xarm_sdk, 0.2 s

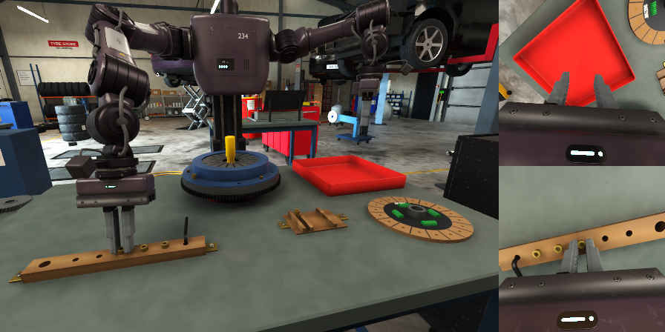R 670 -301 882, 23 -3 -97, -14 -99 0, 12. L 433 346 1045, 0 0 -100, 77 -64 0, 37. Base. Camera 1073 -163 1135, -93 21 -29, 23 97 -1
right.set_servo_cartesian([670.0, -301.3, 882.0, 179.9, -13.2, -7.8])
right.set_gripper_position(89)
left.set_servo_cartesian([432.6, 346.2, 1045.1, -179.9, 0.1, 50.3])
left.set_gripper_position(284)
base.move(0.0, 0.0, 0.0)

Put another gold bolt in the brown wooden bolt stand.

right.set_servo_cartesian([669.9, -301.2, 881.3, 179.9, -13.2, -7.8])
right.set_gripper_position(182)
left.set_servo_cartesian([432.8, 346.1, 1045.1, -179.9, 0.1, 50.3])
